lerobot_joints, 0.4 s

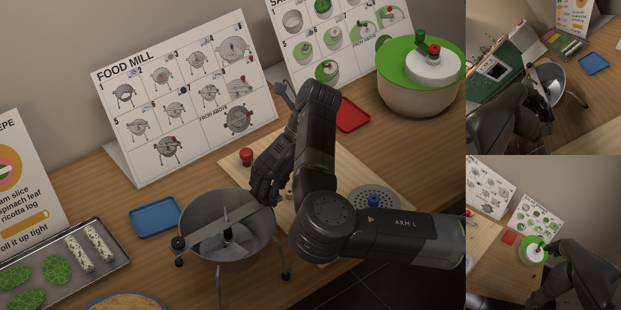R joints 138 14 -70 82 -91 111 -112, 437 -9 442, 0 0 -100, 100 0 0, 96, tips 15 -12 123, 21 106 124, 4 106 125, -13 107 122, -28 104 102. L joints 145 67 -128 104 77 -115 123, 426 487 184, 0 0 -100, 17 -99 0, 32, tips 15 -24 124, 21 -70 125, 4 -70 125, -12 -70 122, -28 -73 110. Torso joints 196. Base. Camera -566 945 1350, 67 -26 -70, -41 -91 -6
{"right_j1.pos": 137.7, "right_j2.pos": 13.7, "right_j3.pos": -69.9, "right_j4.pos": 81.6, "right_j5.pos": -90.7, "right_j6.pos": 110.8, "right_j7.pos": -111.8, "right_grip.pos": 100, "right_thumb_x.pos": 15.0, "right_thumb_y.pos": -12.0, "right_thumb_z.pos": 123.1, "right_index_x.pos": 21.1, "right_index_y.pos": 105.6, "right_index_z.pos": 124.2, "right_middle_x.pos": 4.0, "right_middle_y.pos": 106.2, "right_middle_z.pos": 125.3, "right_ring_x.pos": -12.5, "right_ring_y.pos": 106.7, "right_ring_z.pos": 121.6, "right_little_x.pos": -28.2, "right_little_y.pos": 104.4, "right_little_z.pos": 102.2, "left_j1.pos": 144.8, "left_j2.pos": 67.2, "left_j3.pos": -127.6, "left_j4.pos": 103.8, "left_j5.pos": 77.0, "left_j6.pos": -115.1, "left_j7.pos": 123.4, "left_grip.pos": 33, "left_thumb_x.pos": 15.5, "left_thumb_y.pos": -23.7, "left_thumb_z.pos": 124.2, "left_index_x.pos": 20.8, "left_index_y.pos": -70.3, "left_index_z.pos": 125.3, "left_middle_x.pos": 3.9, "left_middle_y.pos": -70.3, "left_middle_z.pos": 125.2, "left_ring_x.pos": -12.1, "left_ring_y.pos": -70.4, "left_ring_z.pos": 121.6, "left_little_x.pos": -27.6, "left_little_y.pos": -72.7, "left_little_z.pos": 109.5, "t1.pos": 195.7, "forward.pos": 0.0, "left.pos": 0.0, "turn_left.pos": 0.0}

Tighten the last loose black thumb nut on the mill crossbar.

{"right_j1.pos": 137.8, "right_j2.pos": 13.5, "right_j3.pos": -69.8, "right_j4.pos": 81.6, "right_j5.pos": -90.6, "right_j6.pos": 110.9, "right_j7.pos": -111.7, "right_grip.pos": 100, "right_thumb_x.pos": 14.9, "right_thumb_y.pos": -11.9, "right_thumb_z.pos": 123.1, "right_index_x.pos": 21.1, "right_index_y.pos": 105.6, "right_index_z.pos": 124.3, "right_middle_x.pos": 3.9, "right_middle_y.pos": 106.2, "right_middle_z.pos": 125.3, "right_ring_x.pos": -12.6, "right_ring_y.pos": 106.7, "right_ring_z.pos": 121.6, "right_little_x.pos": -28.2, "right_little_y.pos": 104.3, "right_little_z.pos": 102.2, "left_j1.pos": 148.5, "left_j2.pos": 54.8, "left_j3.pos": -142.6, "left_j4.pos": 88.7, "left_j5.pos": 98.7, "left_j6.pos": -115.7, "left_j7.pos": 149.4, "left_grip.pos": 23, "left_thumb_x.pos": 15.5, "left_thumb_y.pos": -28.7, "left_thumb_z.pos": 124.2, "left_index_x.pos": 20.8, "left_index_y.pos": -65.3, "left_index_z.pos": 125.3, "left_middle_x.pos": 3.9, "left_middle_y.pos": -65.3, "left_middle_z.pos": 125.2, "left_ring_x.pos": -12.1, "left_ring_y.pos": -65.4, "left_ring_z.pos": 121.6, "left_little_x.pos": -27.7, "left_little_y.pos": -68.7, "left_little_z.pos": 109.5, "t1.pos": 195.2, "forward.pos": -0.2, "left.pos": 0.0, "turn_left.pos": 0.0}
